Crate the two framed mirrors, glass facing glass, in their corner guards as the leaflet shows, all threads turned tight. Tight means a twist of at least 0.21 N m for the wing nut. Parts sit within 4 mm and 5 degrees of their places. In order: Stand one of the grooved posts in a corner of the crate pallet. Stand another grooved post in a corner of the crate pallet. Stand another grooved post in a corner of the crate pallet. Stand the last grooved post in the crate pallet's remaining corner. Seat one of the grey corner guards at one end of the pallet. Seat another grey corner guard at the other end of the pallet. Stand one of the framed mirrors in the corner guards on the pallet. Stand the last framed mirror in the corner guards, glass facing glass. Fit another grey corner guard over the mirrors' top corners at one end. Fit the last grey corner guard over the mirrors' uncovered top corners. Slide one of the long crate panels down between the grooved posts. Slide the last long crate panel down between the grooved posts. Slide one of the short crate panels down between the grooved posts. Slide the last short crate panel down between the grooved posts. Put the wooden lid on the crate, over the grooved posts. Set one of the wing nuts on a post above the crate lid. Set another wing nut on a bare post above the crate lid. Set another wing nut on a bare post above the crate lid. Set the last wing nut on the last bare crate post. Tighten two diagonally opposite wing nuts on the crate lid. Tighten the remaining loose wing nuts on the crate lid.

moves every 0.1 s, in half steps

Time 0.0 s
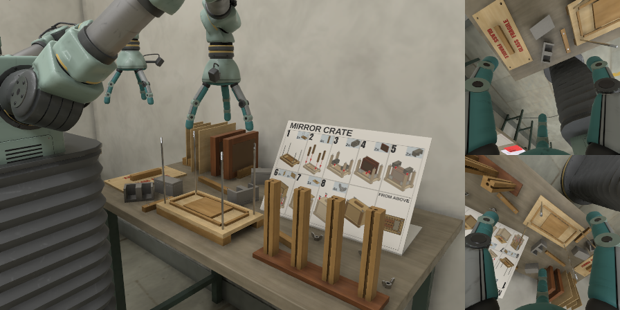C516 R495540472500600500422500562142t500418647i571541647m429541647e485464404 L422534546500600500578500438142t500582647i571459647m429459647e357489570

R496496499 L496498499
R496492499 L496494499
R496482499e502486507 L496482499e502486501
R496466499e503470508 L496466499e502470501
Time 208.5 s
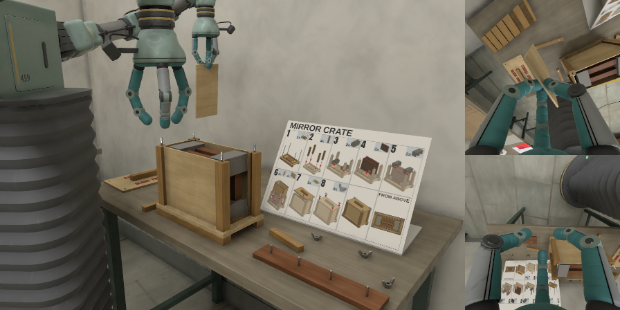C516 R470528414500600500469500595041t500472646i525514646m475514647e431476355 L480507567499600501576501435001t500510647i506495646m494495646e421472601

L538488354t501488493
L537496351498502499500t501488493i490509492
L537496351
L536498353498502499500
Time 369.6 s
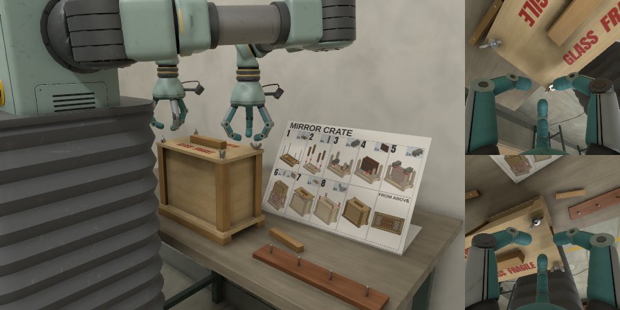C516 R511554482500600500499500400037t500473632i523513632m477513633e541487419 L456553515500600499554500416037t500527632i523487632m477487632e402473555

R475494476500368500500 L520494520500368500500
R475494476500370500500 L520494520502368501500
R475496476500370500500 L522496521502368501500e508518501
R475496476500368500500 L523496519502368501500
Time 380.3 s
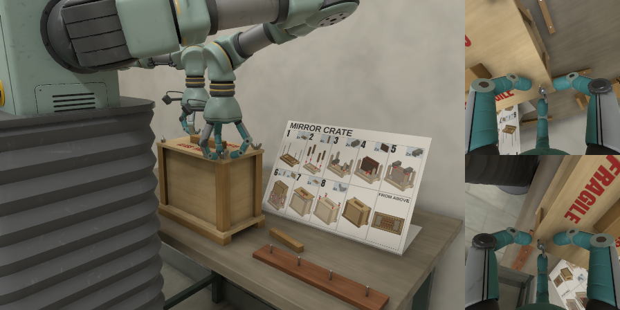C516 R495561466500600500564500577037t500473633i523513633m477513632e540476419 L473561532500600500417500555036t500526633i523486633m478487632e407499555

R496498499500366500500 L498498499500366500500
R496498499500372500500 L498498499500372500500
R496496499500410500500 L496498500500412500500e502534494
L498498499500454500500
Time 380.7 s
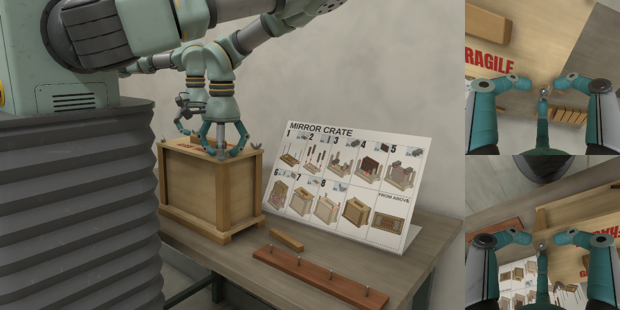C516 R495561466500600500502500600037t500473633i523513633m477513632e538471421 L473561532500600500400500491036t500526633i523486633m478487632e407505554

R499498497500488500500
hold
hold
R498498499500506500500t500504500i496498500m503498500 L496496499500504500500t500496500i497502500m504502500
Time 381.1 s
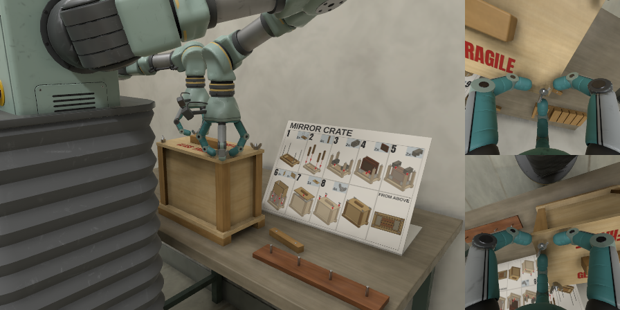C516 R495561466500600500499500600037t500473633i523513633m477513632e538470421 L473561532500600500401500488036t500526633i523486633m478487632e406507554

R497498501500510500500t500505500i496497500m504498500 L496496499500506500500t500495500i496503500
R497498501500510500500i496497500m504498500 L496496500i496503500m504502500
Rt500504500i496497500m504498500 Lt500496500i496503500m504502500
R498498499500504500500t500503500i496498500m504498500 L498498499500504500500t500497500i496503500m504502500
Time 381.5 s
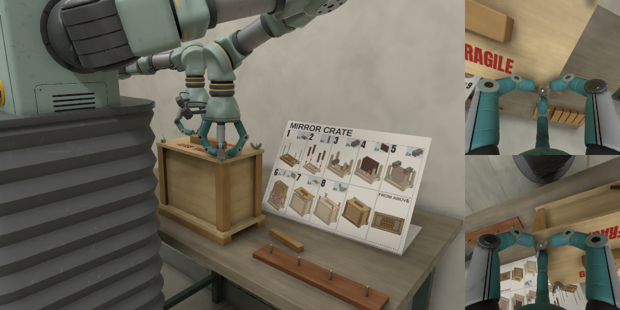C516 R495561466500600500504500600026t500479633i518510633m482511633e538471421 L473561532500600499400500490025t500521633i518490633m482490632e406506554

R499498497500506500500t500503500i495498500m504497500 L499498497500506500500t500497500i496502500m504502500
R499498497500514500500t500503500i495498500m504497500 L499498497500514500500t500496500i496502500m504502500
R499498497501524498500t500504500i496497500m504497500 L499498497501524498500t500496500i495502500m504502500
R499498497501548498500t500504500i496497500m504498500 L499496497501548498500t500496500i496502500m499500500
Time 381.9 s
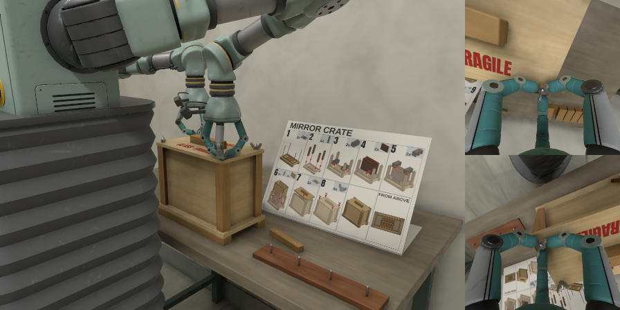C516 R495561466500600500515500599016t500483633i513507633m486508633e538471421 L473561532500600500400500500016t500516633i513492633m485492633e406506554

R499498497500576500500t500504500i496497500m504498500 L497496497500576500500t500496500i496503500m499499500
R499498497500604500500t500499500i495498500m500500499 L498496495502604501500t500495500i500501500
R500498496500622500500i495498499m499499499 L500498496500622500500t500499499i498502498m505501498
R500498496500632500500t500503498i498499498m503497498 L500498496500632500500t500497497i494504495m510504495
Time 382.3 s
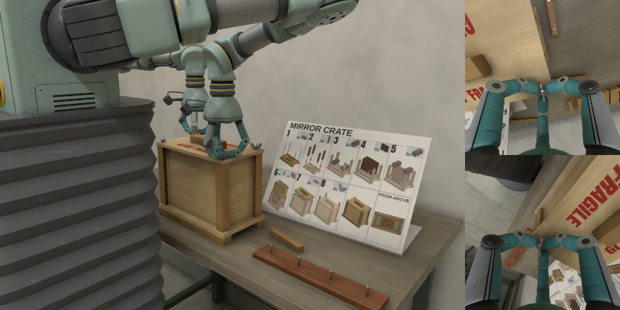C516 R495561466500600500570500571014t500482633i509505633m486510633e540475419 L473561532500600500420500559015t500514633i512493633m483491633e406501555

R500498494500636500500t500506496i495497495m507494495 L499498497500636500500t500495495i491505493m513507492
R500498494500636500500t500509495i492495493m511492493 L499496497501636498500t500494495i491506494
R498498495500636500500i491495492m510492492 L499494497501636498500t500492495m505505497
R498498495500636500500t500508496m507493495 L498494499500636500500i493508495m505503498
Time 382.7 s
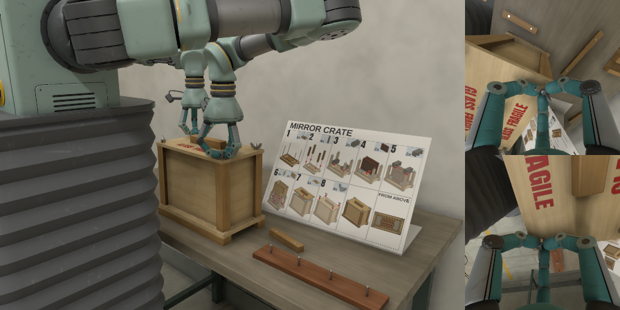C516 R496561466500600500600500496008t500485632i509505632m492508631e541482417 L473561531500600500490500599009t500514632i509492632m489495630e407496555

R496498494500636500500i491494493m504494497 L496494499500638500500
R496496494500636500500 L496496499500638500500i494509494
R496498494500636500500t500508495 L497496497500638500500
R495498496500636500500 L496496499500636500500
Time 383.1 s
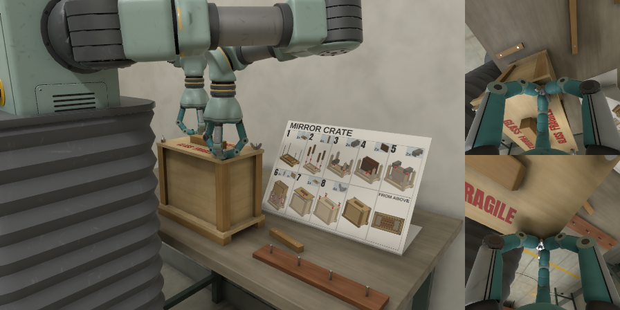C516 R495561465499600500565500424008t500485633i508505632m492508631e543489415 L472561532500600500567500574009t500513632i509492632m489495631e407490555

R495498496501636498500 L498496499500636500500i494510493
R494498498500636500500 L498496499500636500500
R494498498500636500500 L498496499500638500500
R494498500500636500500 L498496499500638500500
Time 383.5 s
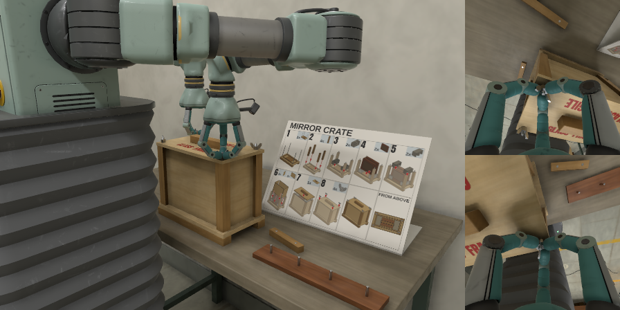C516 R495561465499600500487500401008t500485633i508505632m492508631e543496414 L472561532500600500600500500009t500513632i509492632m489495631e408485554

R494498500500636500500 L498496499500638500500t500492494i494511493m504503497
R496498500500636500500 L498496499500636500500
R495498502500636500500 L498496499500636500500
R497498503500636500500i492493493 L499496497500636500500
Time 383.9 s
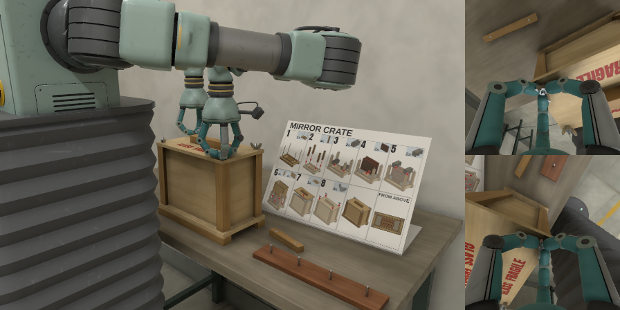C516 R494561465500600500418500443008t500485632i508505632m492508631e542504414 L472561532500600500567500426009t500514632i509493632m489495631e409481554

R497498503500636500500 L499496497500638500500
R499498504500638500500 L499496497500638500500i495512493m503502498
R499498504500638500500 L499496497499636502500
R501498503500636500500 L499496497499636502500
